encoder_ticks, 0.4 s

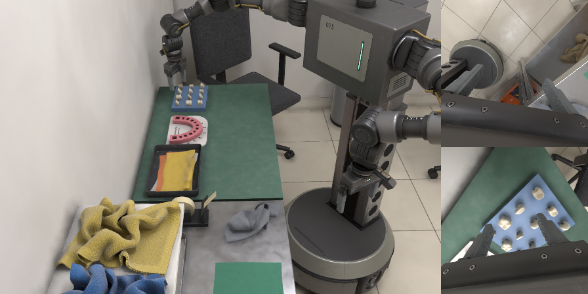R joints 90 75 -118 67 -64 11 -27, 393 -703 89, 0 0 -100, -93 -37 0, 78. L joints 101 52 -119 132 -70 -8 -111, 379 328 148, 0 -1 -100, 99 -14 0, 108. Torso joints 756. Base. Camera 1190 850 1096, -42 -65 -63, -82 58 -5
3075,2906,705,2812,1318,2168,1735,78,3196,2639,697,3553,1250,1958,784,108,756,0,0,2048

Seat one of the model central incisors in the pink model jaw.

3046,2908,738,2801,1312,2160,1913,65,3196,2639,697,3552,1250,1958,784,108,756,0,0,2048
